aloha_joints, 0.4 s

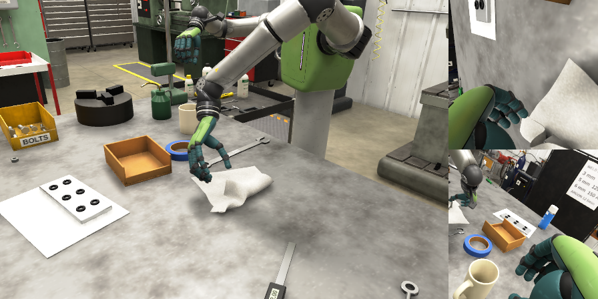R joints 71 63 -60 124 85 -49 20, 477 -119 1136, 8 37 -93, 70 64 32, 25, tips 15 27 124, 21 66 125, 4 67 126, -13 67 121, -28 70 110. L joints -62 145 27 92 74 -65 55, 557 425 962, -39 58 -72, -92 -25 30, 51, tips 15 -14 124, 21 -80 125, 4 -80 125, -13 -80 121, -28 -83 110. Camera 799 1168 1398, -30 -85 -43, -94 33 1
[-1.085, 2.538, 0.466, 1.607, 1.291, -1.128, 0.954, 0.53, 0.015, -0.014, 0.124, 0.021, -0.080, 0.125, 0.004, -0.080, 0.125, -0.013, -0.080, 0.121, -0.028, -0.083, 0.110, 1.239, 1.104, -1.050, 2.171, 1.482, -0.851, 0.350, 0.26, 0.015, 0.027, 0.124, 0.021, 0.066, 0.125, 0.004, 0.067, 0.126, -0.013, 0.067, 0.121, -0.028, 0.070, 0.110]

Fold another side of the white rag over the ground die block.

[-0.986, 2.355, 0.507, 1.667, 1.287, -0.957, 0.688, 0.69, 0.015, -0.006, 0.124, 0.021, -0.087, 0.125, 0.004, -0.088, 0.125, -0.013, -0.088, 0.121, -0.028, -0.089, 0.109, 1.239, 1.104, -1.050, 2.171, 1.482, -0.851, 0.350, 0.26, 0.015, 0.027, 0.124, 0.021, 0.066, 0.125, 0.004, 0.067, 0.126, -0.013, 0.067, 0.121, -0.028, 0.070, 0.110]
